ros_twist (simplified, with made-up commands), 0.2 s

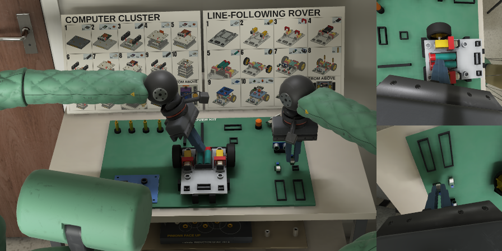R 690 -314 63, 0 0 -100, -19 98 0, 9. L 674 -69 74, -3 -47 -88, -100 7 0, 0. Camera -556 -355 1190, 75 19 -64, 21 -98 -4

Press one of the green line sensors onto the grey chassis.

right_twist: {linear: {x: -0.142, y: 0.195, z: 0.070}, angular: {x: 0.00, y: 0.00, z: 0.00}}
right_gripper: {position: 0.000}
left_twist: {linear: {x: 0.000, y: 0.001, z: 0.000}, angular: {x: 0.00, y: 0.00, z: 0.00}}
left_gripper: {position: 0.000}
